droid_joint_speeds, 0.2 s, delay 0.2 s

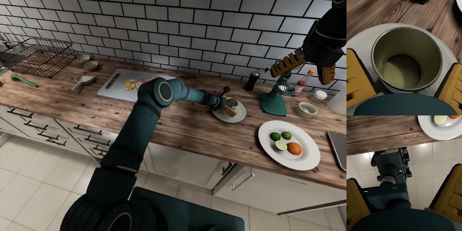R joints -18 13 -12 86 -17 84 9, 509 -231 406, 0 0 -100, 0 -100 0, 87. L joints -3 76 15 66 60 23 59, 720 -147 43, 35 -80 -48, -92 -40 0, 87. Torso joints 181. Camera 83 20 663, 61 16 -78, 26 -97 0

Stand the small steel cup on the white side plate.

[0.00, 0.00, 0.00, 0.00, 0.00, 0.00, -0.01, 0.00, 0.13, -0.43, 0.05, 0.46, 0.03, -0.02, -0.03, 0.00, 0.000]
